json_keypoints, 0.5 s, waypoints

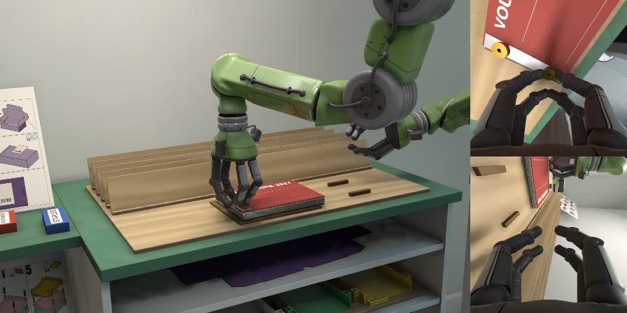R 445 -37 931, 26 94 -21, 1 22 98, 19, tips 18 -17 147, 18 17 147, -18 17 147, -18 -18 147. L 350 335 874, 0 0 -100, -89 -45 0, 14, tips 18 15 146, 18 -14 146, -18 -5 146, -18 5 146. Base. Camera -650 799 1257, 88 -41 -25, -43 -90 -3
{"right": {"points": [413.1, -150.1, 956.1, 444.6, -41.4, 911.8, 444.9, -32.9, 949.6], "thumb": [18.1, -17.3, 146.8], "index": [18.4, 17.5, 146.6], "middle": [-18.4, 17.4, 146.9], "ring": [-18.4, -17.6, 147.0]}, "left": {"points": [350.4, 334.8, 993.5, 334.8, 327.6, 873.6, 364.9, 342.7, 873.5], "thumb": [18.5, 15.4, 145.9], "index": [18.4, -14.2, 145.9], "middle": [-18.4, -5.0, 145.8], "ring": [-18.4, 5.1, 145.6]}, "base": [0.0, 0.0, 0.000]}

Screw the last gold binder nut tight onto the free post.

{"right": {"points": [413.2, -150.2, 955.9, 444.7, -41.5, 911.6, 445.0, -33.0, 949.6], "thumb": [18.1, -17.1, 146.3], "index": [18.4, 17.7, 146.6], "middle": [-18.4, 17.3, 146.9], "ring": [-18.4, -17.3, 146.9]}, "left": {"points": [368.3, 333.9, 993.6, 360.1, 339.8, 873.6, 376.3, 328.1, 873.6], "thumb": [18.4, -1.7, 138.2], "index": [18.4, 11.0, 133.4], "middle": [-18.4, 19.6, 131.0], "ring": [-18.4, -18.9, 131.0]}, "base": [-0.2, 0.1, 0.000]}
